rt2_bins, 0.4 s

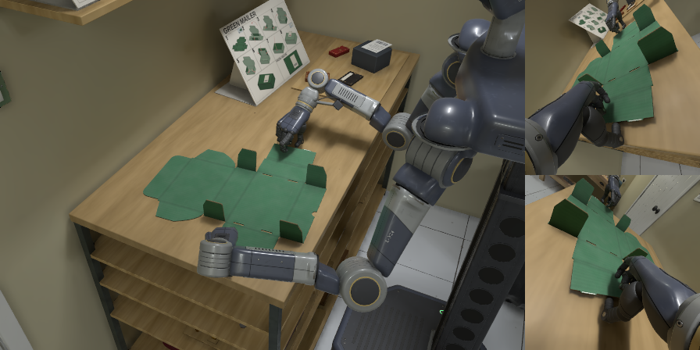R 525 -121 833, 5 19 -98, 25 95 20, 28, tips 16 17 107, 16 77 107, 6 44 74, -10 40 66, -21 39 60. L 484 358 835, 8 -19 -98, -41 89 -21, 28, tips 16 -17 107, 16 -77 107, 6 -44 74, -10 -40 66, -21 -39 60. Base. Camera 71 1046 1762, 33 -70 -64, -90 -43 0

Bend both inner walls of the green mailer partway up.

0 125 153 127 126 129 128 179 128 128 128 128 128 128 128 128 128 128 128 128 128 128 128 130 103 127 130 129 128 180 128 128 128 128 128 128 128 128 128 128 128 128 128 128 128 128 128 128
